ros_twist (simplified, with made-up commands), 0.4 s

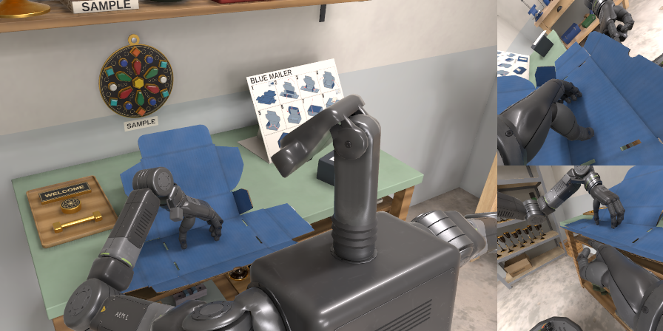R 293 -67 781, -30 72 -63, 84 51 19, 0, tips 36 85 80, 25 142 99, 5 40 64, -10 37 58, -22 37 54. L 522 34 817, 1 -1 -100, 7 100 -1, 71, tips 15 -3 124, 21 -90 125, 4 -89 125, -13 -90 122, -28 -91 109. Base. Camera -299 414 1569, 73 -46 -51, -52 -86 4

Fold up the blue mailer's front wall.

right_twist: {linear: {x: 0.075, y: -0.026, z: 0.104}, angular: {x: -0.48, y: 0.14, z: 0.05}}
right_gripper: {position: 0.000}
right_thumb: {thumb_x: 0.000, thumb_y: 0.000, thumb_z: 0.000}
right_index: {index_x: 0.016, index_y: -0.003, index_z: 0.003}
right_middle: {middle_x: 0.000, middle_y: 0.000, middle_z: 0.000}
right_ring: {ring_x: 0.000, ring_y: 0.000, ring_z: 0.000}
right_little: {little_x: 0.000, little_y: 0.000, little_z: 0.000}
left_twist: {linear: {x: 0.000, y: 0.000, z: 0.000}, angular: {x: -0.01, y: 0.00, z: 0.00}}
left_gripper: {position: 0.067}
left_thumb: {thumb_x: 0.000, thumb_y: -0.003, thumb_z: -0.002}
left_index: {index_x: 0.000, index_y: 0.003, index_z: 0.000}
left_middle: {middle_x: 0.000, middle_y: 0.000, middle_z: 0.000}
left_ring: {ring_x: 0.000, ring_y: 0.000, ring_z: 0.000}
left_little: {little_x: 0.000, little_y: 0.000, little_z: 0.000}
cmd_vel: {linear: {x: 0.000, y: 0.000}, angular: {z: 0.000}}
